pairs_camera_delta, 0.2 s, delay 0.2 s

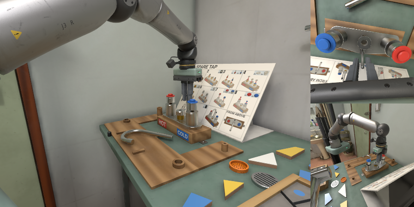R 133 -22 727, 5 97 23, -66 -14 73, 15. Base. Camera 285, -4 -97 -23

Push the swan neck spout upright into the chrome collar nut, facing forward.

position x=-19 y=-38 z=-12 rotation rx=-0.6 ry=-2.8 rz=+0.2 | base forward=+0 left=+0 turn_left=+0.0
